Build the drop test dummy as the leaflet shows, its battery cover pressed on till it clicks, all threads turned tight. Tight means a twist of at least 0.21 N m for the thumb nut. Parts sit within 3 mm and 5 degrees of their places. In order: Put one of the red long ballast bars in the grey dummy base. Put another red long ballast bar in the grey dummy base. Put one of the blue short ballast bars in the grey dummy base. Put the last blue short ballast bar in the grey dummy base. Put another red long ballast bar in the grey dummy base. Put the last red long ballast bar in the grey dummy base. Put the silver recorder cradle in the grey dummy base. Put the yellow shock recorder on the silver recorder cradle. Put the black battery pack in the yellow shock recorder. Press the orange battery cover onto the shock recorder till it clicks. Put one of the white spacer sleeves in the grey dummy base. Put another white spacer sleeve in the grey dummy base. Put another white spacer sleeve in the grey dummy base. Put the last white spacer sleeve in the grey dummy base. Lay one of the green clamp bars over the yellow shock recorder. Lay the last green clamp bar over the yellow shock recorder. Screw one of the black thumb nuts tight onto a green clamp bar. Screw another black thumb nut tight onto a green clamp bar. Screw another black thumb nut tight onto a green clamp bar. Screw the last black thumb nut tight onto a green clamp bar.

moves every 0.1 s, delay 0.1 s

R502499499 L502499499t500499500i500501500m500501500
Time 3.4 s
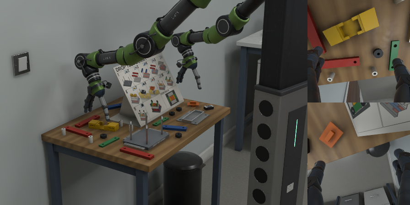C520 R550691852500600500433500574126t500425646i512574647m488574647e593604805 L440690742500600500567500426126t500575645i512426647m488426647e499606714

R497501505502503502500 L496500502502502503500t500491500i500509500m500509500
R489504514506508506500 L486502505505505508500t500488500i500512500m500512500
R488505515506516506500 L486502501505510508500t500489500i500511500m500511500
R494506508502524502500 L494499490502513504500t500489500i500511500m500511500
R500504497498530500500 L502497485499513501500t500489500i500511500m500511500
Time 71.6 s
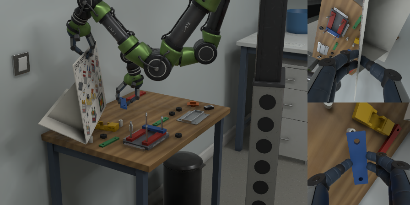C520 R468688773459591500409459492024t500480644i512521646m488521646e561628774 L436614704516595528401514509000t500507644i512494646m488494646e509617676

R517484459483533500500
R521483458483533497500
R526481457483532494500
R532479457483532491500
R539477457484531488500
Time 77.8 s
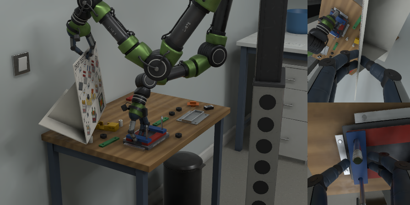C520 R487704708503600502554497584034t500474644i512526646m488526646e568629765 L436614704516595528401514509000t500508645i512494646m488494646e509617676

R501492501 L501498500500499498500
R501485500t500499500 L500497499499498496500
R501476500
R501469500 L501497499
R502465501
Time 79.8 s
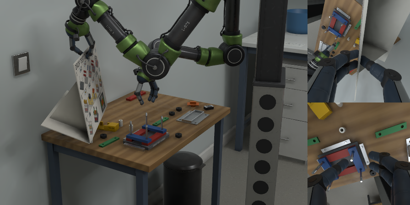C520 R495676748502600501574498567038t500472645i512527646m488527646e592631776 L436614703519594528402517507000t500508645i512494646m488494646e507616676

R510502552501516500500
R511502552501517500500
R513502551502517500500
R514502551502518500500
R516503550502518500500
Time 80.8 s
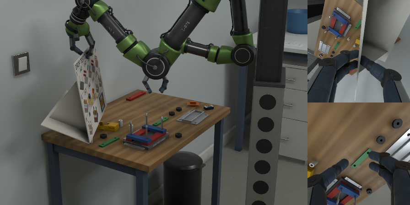C520 R506679791502600501597497523038t500472645i512527646m488527646e604629769 L436614703519594528402517507000t500508645i512494646m488494646e507616676

R526503546501518500500
R527503545502518500500
R528502545502518501500
R529502544501518501500
R530502544501518501500
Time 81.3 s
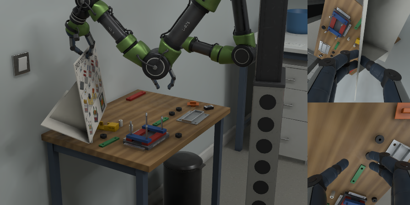C520 R516680810502600501600498497038t500472645i512527646m488527646e605629762 L436614703519594528402517507000t500508645i512494646m488494646e507616676

R531502543500517500500
R531501543500515500500
R530500543500513500500
R525498538500510501500
R518497530
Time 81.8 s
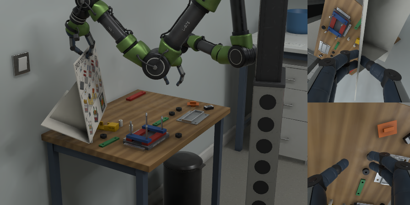C520 R528681828501600500597499474038t500472645i512527646m488527646e600629757 L436614703519594528402517507000t500508645i512494646m488494646e507616676

R511497518500503500500
hold
hold
hold
R501499500
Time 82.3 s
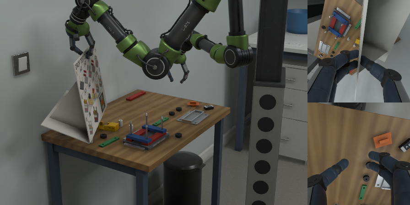C520 R533680836500600499595499469038t500472645i512527646m488527646e596629758 L436614703519594528402517507000t500508645i512494646m488494646e507616676

hold
B500500496
R501500500 B500500483
B500500464
B500501448
R502500501500500501500 B500501438
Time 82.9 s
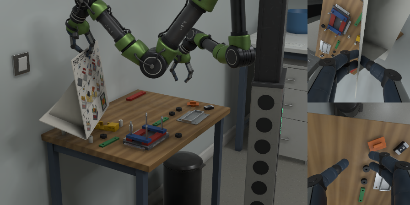C520 R541680840501600500593499462038t500472645i512527646m488527646e598629758 L436614713520594527402517514000t500508645i512494646m488494646e505616680

B500501435
B501500438
B501500448
B500500464
B499500483
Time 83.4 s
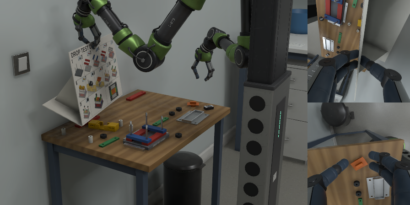C520 R568680848500600500583500444038t500472645i512527646m488527646e607629755 L438614747525594521408517534000t500508645i512494646m488494646e499616700

hold
hold
hold
hold
hold
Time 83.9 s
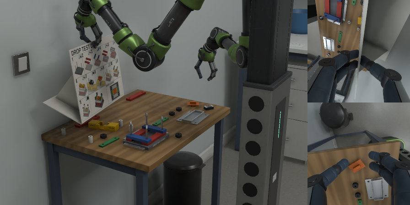C520 R570680847500600500582500442038t500472645i512527646m488527646e608629755 L439614748526594521408517535000t500508645i512494646m488494646e499616702

hold
hold
hold
hold
L509500506
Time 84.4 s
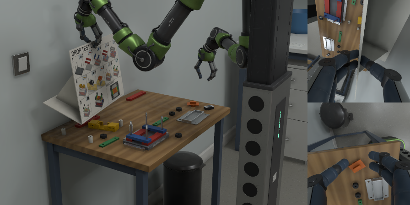C520 R570680848500600500582500442038t500472645i512527646m488527646e608629755 L439614749526594521408517535000t500508645i512494646m488494646e499616702

L517502513
L528504523500501500500m500524485
L535505529500502500500
L539506533500503500500
L541507534500504500500
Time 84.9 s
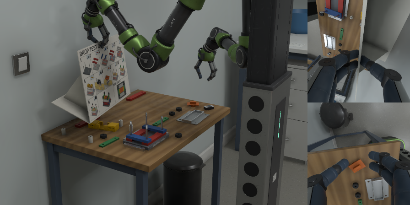C520 R570680848500600500582500442038t500472645i512527646m488527646e608629755 L448615756526594521409517537000t500508645i512494646m488494646e503618704

L541507533501504500500
L540507533501504500500
L540507533501505500500
L540506534500505500500
L540507534500505500500
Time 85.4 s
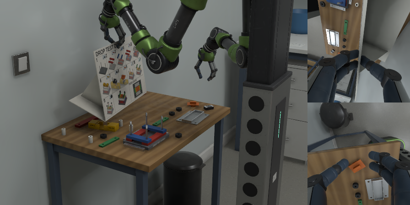C520 R570680848500600500582500442038t500472645i512527646m488527646e608629755 L464619771527594519411517542000t500508645i512494646m488495646e512621708

L541507534500505500500
L540507533500505500500
L541507533501505500500
L540507533501505500500
L540507533501505500500
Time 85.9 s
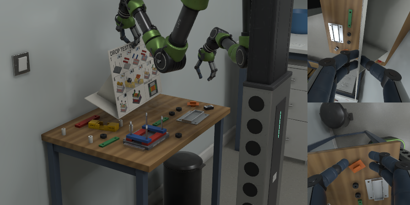C520 R570680848500600500582500442038t500472645i512527646m488527646e608629755 L481623785528594517414517548000t500508645i512494646m488495646e519622713

L540507533500504500500
L540506533500503500500
L540506533501502500500
L539506532501502500500
L534506527
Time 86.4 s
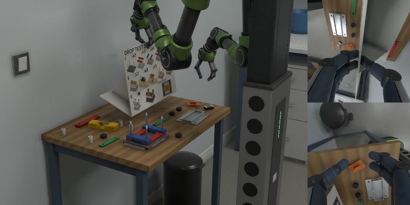C520 R570680848500600500582500442038t500472645i512527646m488527646e608629755 L497626800529594516417517553000t500508645i512494646m488495646e526621718

L527504521500500500500
L516502512
hold
hold
L501498498501499500500
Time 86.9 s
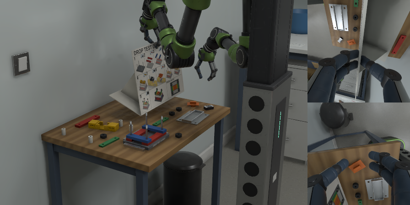C520 R570680848500600500582500442038t500472645i512527646m488527646e608629755 L506628807529594515417517553000t500508645i512494646m488495646e529620721

hold
hold
hold
hold
hold
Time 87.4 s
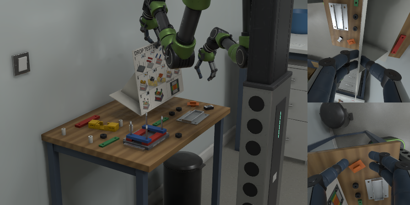C520 R570680848500600500582500442038t500472645i512527646m488527646e608629755 L506628807529594516417517552000t500508645i512494646m488495646e529620721

hold
L499498498
Lt500474484m500523486
hold
hold
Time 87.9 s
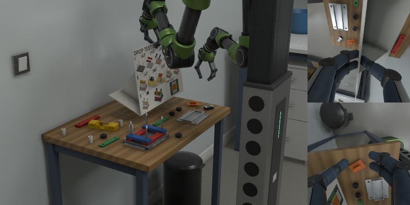C520 R570680848500600500582500442038t500472645i512527646m488527646e608629755 L506628807529594516417517552000t500508645i512494646m488495646e529620721

L503510497500501500500
L505521496501502500500
L505529495
L503529496
L501524497
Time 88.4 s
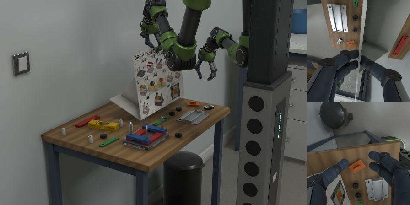C520 R570680848500600500582500442038t500472645i512527646m488527646e608629755 L507634806530594516417517554000t500508645i512494646m488495646e531622718

L500518498
L500511499
L499507499500500500500
L493504503498500497500
L485503508497500494500
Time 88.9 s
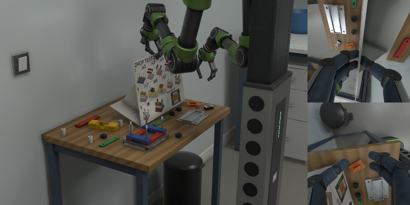C520 R570680848500600500582500442038t500472645i512527646m488527646e608629755 L506641806530594516418517554000t500508645i512494646m488495646e532624715

L476504513495500491500
L470507517493500488500
L466509520492500487500
L464511521492500486500
L466513520492500487500
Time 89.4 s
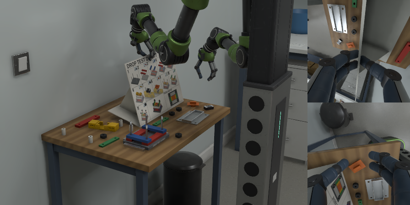C520 R570680848500600500582500442038t500472645i512527646m488527646e608629755 L496645813544590507422534552000t500508645i512494646m488494646e523617724

L469514517493500487500
L475512513494500490500
L481510509495500492500t500480489i500518491m500518491
L489506505t500493497i500506497m500506497
L495503502499500498500t500501500i500499500m500499500
